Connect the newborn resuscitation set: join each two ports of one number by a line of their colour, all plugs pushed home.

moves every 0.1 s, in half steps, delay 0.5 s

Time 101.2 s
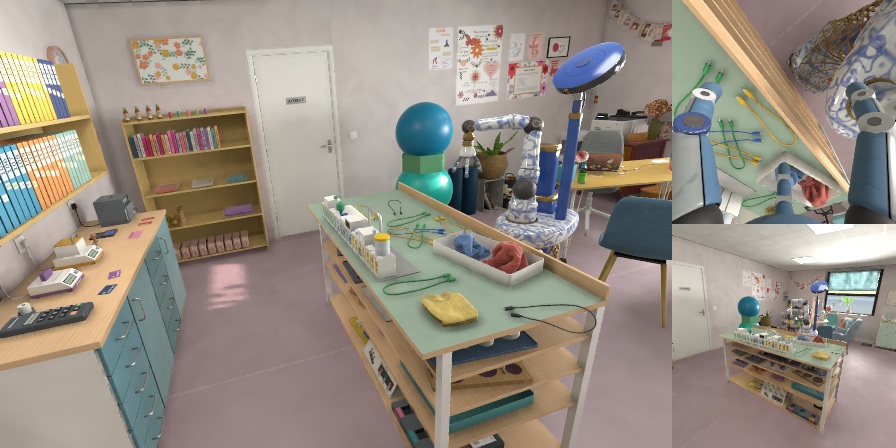C521 R674629757500600500566500425142t500418647i571541647m429541647e753570745

hold
R488500490501498504500t500506500i495497500m505497500
R467502473504496510500t500512500i490494500m510494500
R444504455509492515500t500511500i490494500m510494500
R423506438511490520500t500509499i491495499m509495499
R411506430512488524500t500506500i491495500m509495500
R409506426512486526500t500505500i490495500m510495500
R408504424514486526500t500506500i490494500m510494500
R406504424515488528500t500507500i490494500m510494500
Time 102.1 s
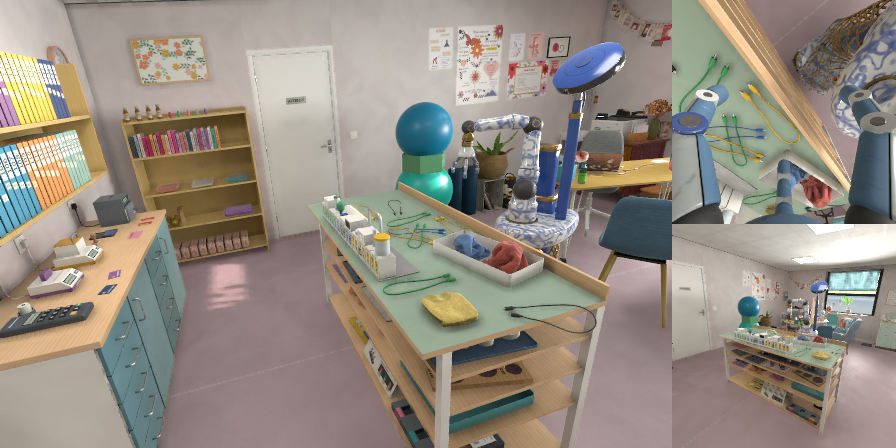C521 R669630753496600502567504426129t500427647i563536647m437536647e752570744

R404506425515488528500t500508500i490494500m510494500
R406506424517488528500t500508500i490494500m510494500
R406504424517488528500t500508500i490494500m510494500
R406504424516488526500t500508500i490494500m510494500
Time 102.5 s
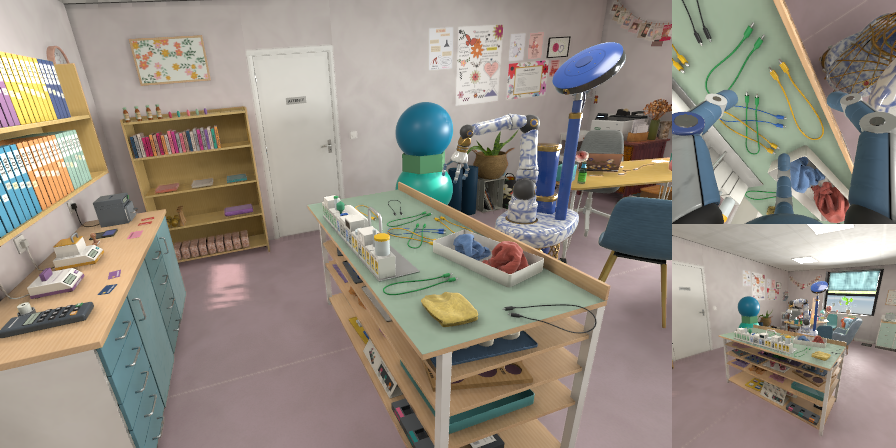C521 R649631738478597511572523434106t500436647i551530647m449530647e744567738

R406504424518488525500t500508500i489494500m511494500
R406506424519488527500t500511500i489494500m511494500
R406506424519488527500t500512500i489494500m511494500
R406504424518488525500t500512500i495497500m505497500
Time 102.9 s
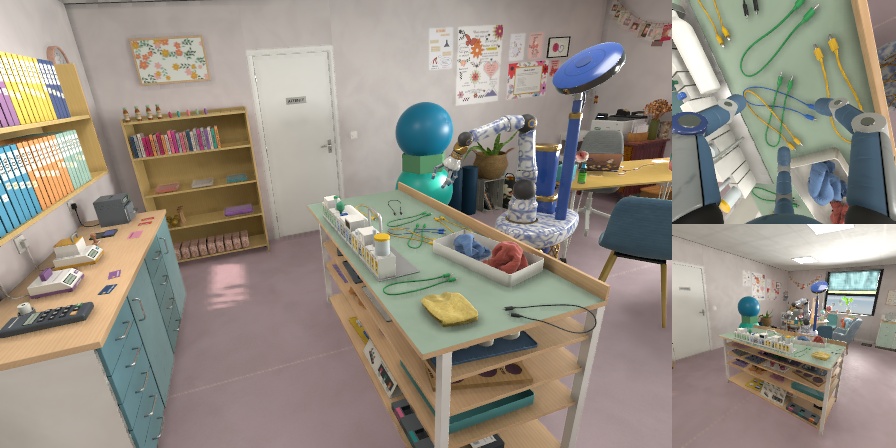C521 R628633722460589519571544445081t500446647i539523647m461523647e734564725

R406504424520490525500t500512500i495497500m505497500
R411504428520490525500t500513500e450546405
R425502437516492522500t500504499i493496498m507496498e460546419
R446500454513494516500t500511495i484490492m516490492e470538442
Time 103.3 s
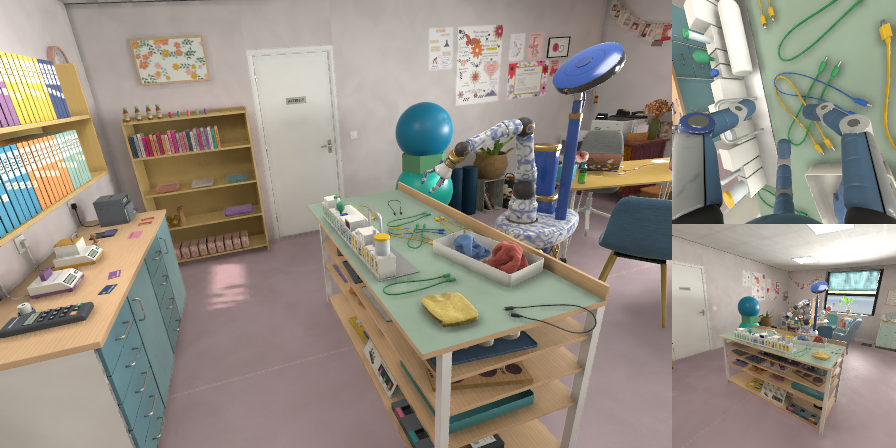C521 R607634706443578526566563458053t500458647i527516647m473516647e722565706

R467500475508496511500t500502499i499499499m501499499e482524466
R486500490t500501501i506503502m495503502e493510485
Ri509505504
hold
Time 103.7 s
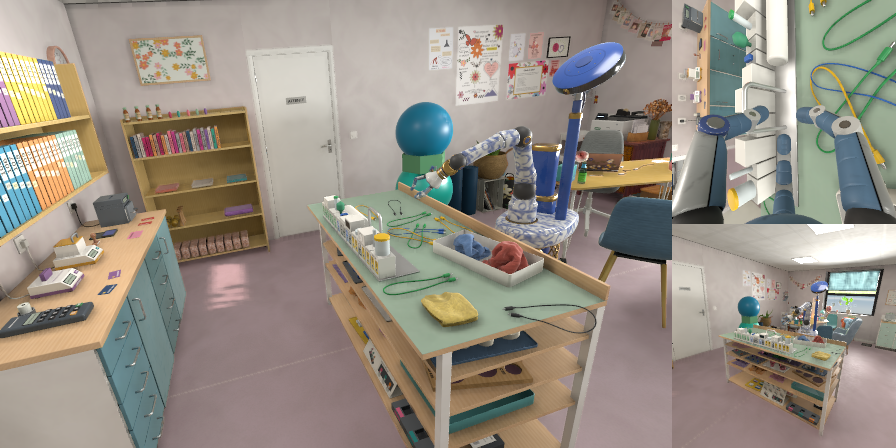C521 R587636691430563532557577472034t500473647i521512647m479512647e710573687

hold
hold
hold
B500504495
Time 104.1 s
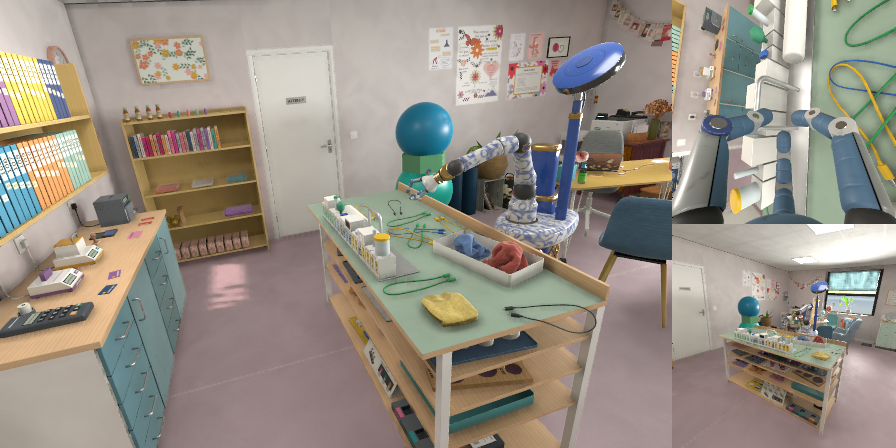C521 R581636686425558534553582477027t500476646i518510645m483510645e706579678

B499510486
B498517477
B498524469
B497530461
B497535454
B497540448
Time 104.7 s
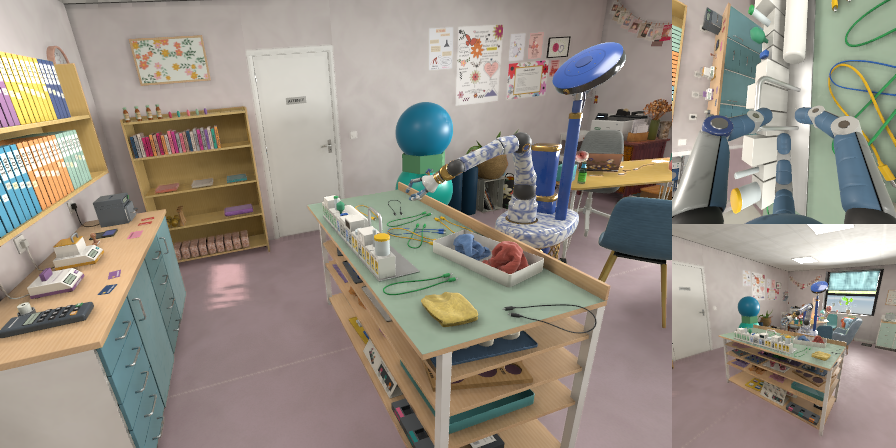C521 R581636687425557534552582476031t500476646i520511647m480511646e706579678

B497544443
B497547439
B498549436
B498551433
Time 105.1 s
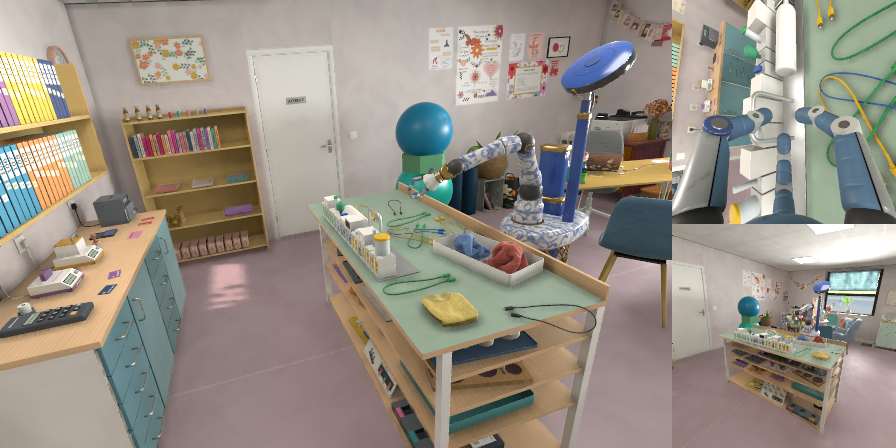C521 R586636695429557540550582472031t500476646i520511647m480511646e709579675

B497552432
B497551433
B497549436
R498500500 B497547439
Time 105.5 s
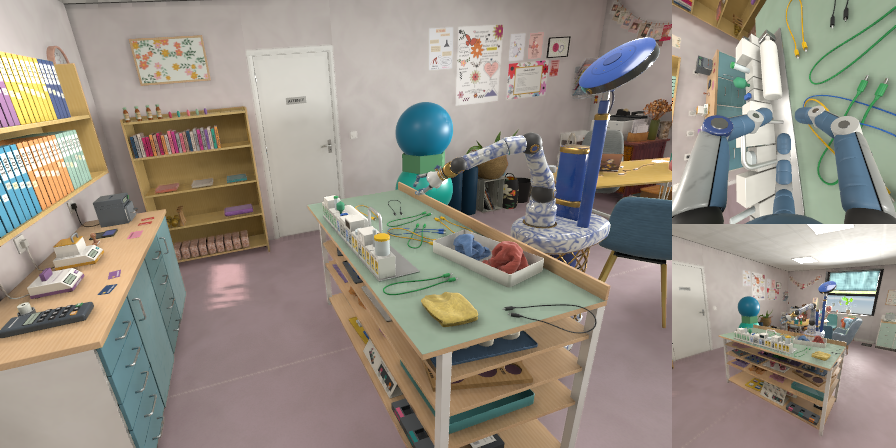C521 R596636709437557552544582464031t500476646i520511647m480511646e714579669

B497544443
B497540448
B498535454
B498530461
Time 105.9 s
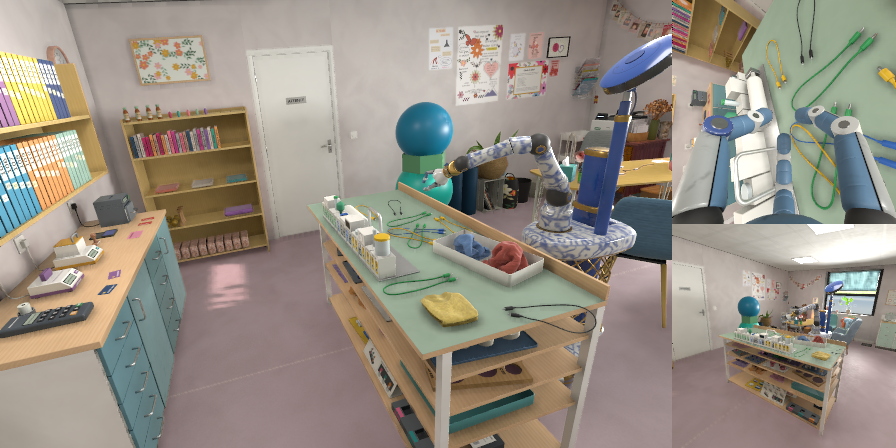C521 R611636724449557564536582455031t500476646i520511647m480511646e718579660

B498523469
B498517478
B499510487
hold
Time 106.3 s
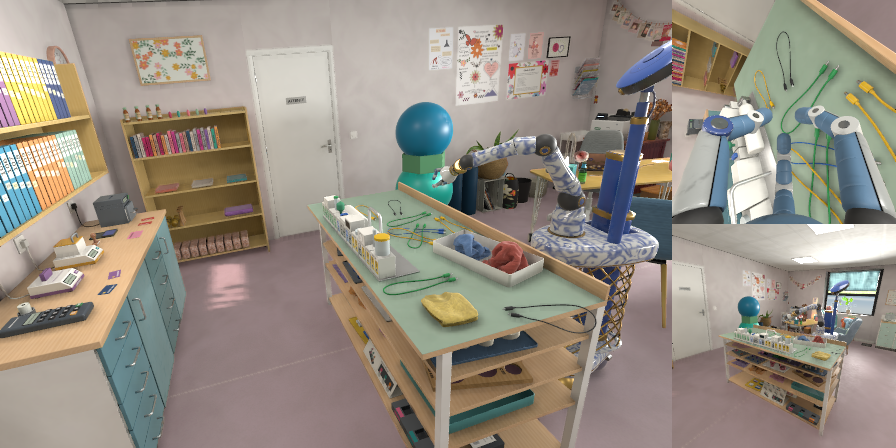C521 R626636734461557572528582450031t500476646i520511647m480511646e720579652

hold
hold
hold
hold
